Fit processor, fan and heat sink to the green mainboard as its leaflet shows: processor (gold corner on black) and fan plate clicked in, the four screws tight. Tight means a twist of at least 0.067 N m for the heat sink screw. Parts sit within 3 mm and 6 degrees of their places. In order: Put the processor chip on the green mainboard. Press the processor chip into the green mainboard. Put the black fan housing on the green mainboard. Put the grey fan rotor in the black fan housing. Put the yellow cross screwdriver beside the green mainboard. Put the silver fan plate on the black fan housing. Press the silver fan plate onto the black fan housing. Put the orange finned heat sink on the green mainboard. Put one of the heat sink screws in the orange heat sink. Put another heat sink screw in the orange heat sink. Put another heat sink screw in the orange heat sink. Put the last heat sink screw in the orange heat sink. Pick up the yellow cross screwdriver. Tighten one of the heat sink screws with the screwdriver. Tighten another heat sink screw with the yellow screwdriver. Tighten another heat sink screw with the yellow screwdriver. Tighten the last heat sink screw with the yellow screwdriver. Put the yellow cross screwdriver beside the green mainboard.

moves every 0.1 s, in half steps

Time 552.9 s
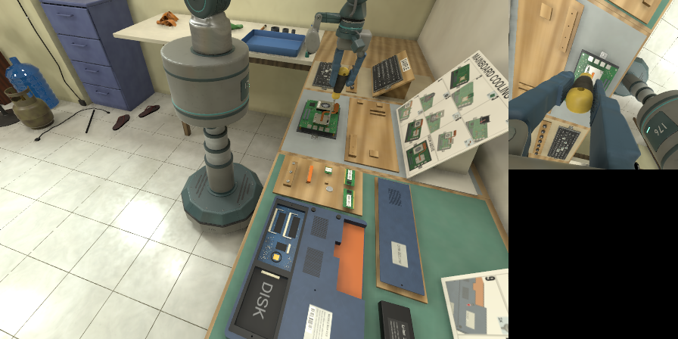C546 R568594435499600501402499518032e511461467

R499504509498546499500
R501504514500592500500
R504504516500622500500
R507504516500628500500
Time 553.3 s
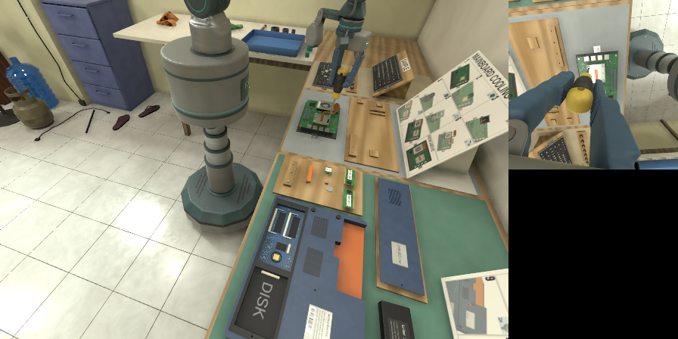C546 R569594437499600500431499572032e512460468

R510504515500628500500
R512504512500626500500
R514504508500626500500
R514504504499626497500
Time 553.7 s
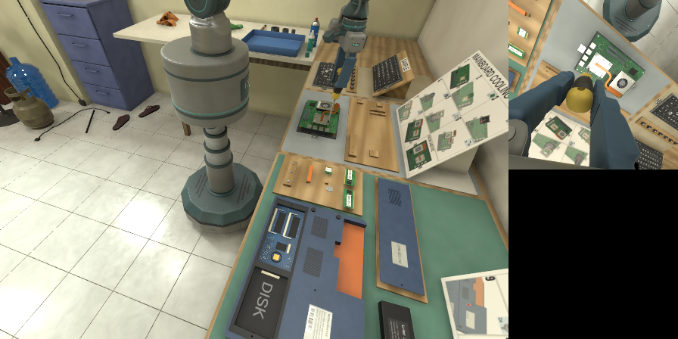C546 R571594438498600500511500599032e513461469

R515502502499628497500
R514500499499626497500
R512500496501626498500
R510500492501626498500
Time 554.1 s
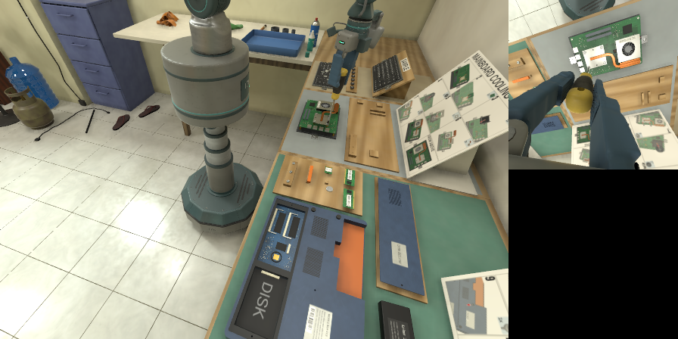C546 R574594438498600500584501555032e515462469

R508500491499626497500
R506500490498622499500
R502500489498606499500
R499498490498586499500
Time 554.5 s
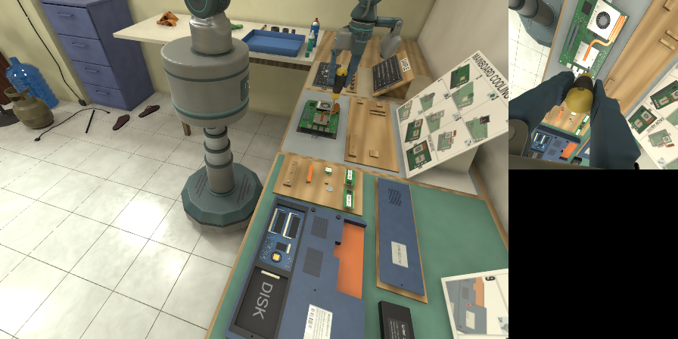C546 R576594435499600501598501479032e516464467

R497498493498564499500
R498498496498548499500
R499498497500534500500
R498498499500524500500
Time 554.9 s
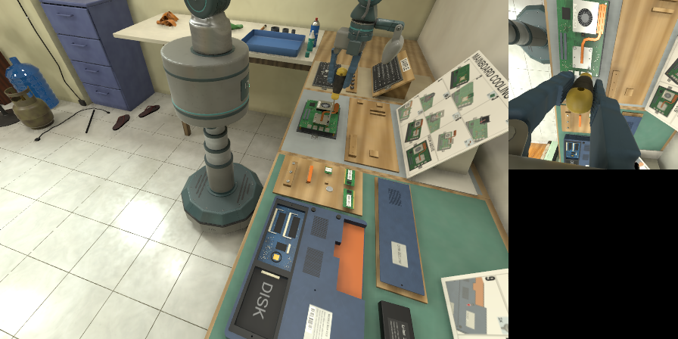C546 R576594434499600501587502450032e516464466

R497498501498514499500
hold
hold
R500498500500500500500
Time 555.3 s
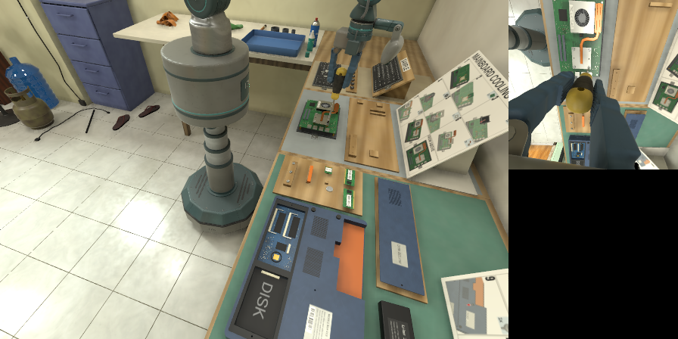C546 R575594434499600501585501447032e516464467

hold
hold
R497498498498534499500
R494498494498568499500
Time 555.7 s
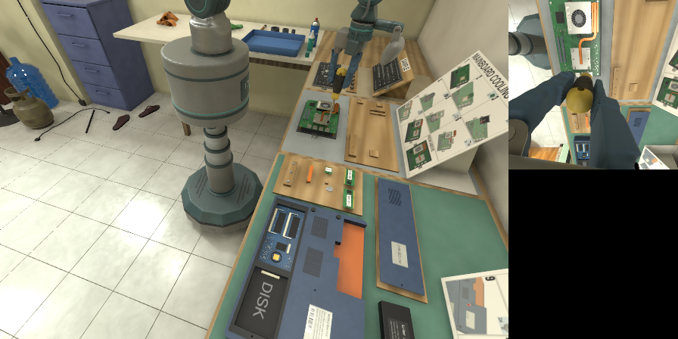C546 R575594433499600501576501435032e516464466

R491498492498588499500
R491498495498582499500
R493498496499554502500
R497498501499522502500
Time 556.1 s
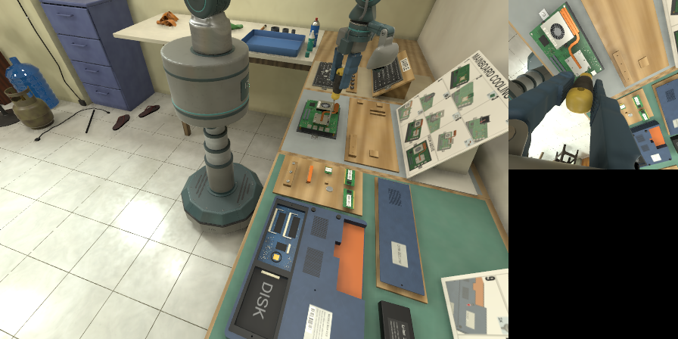C546 R574594432499600501539501408032e515464466

hold
hold
hold
R494498499500526500500
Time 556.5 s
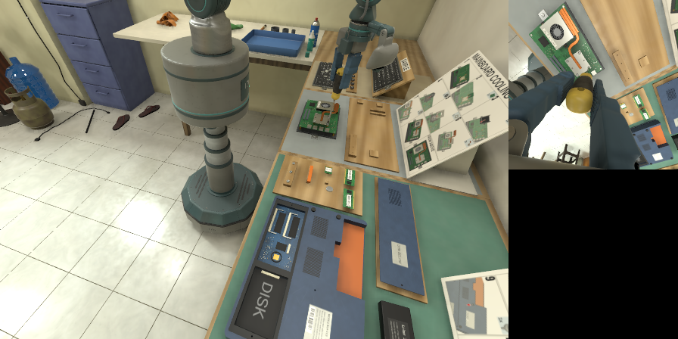C546 R574594432499600501539501408032e515464466

R492498498500552500500
R489498498500570500500
R489498498499572502500
R490498501499562502500
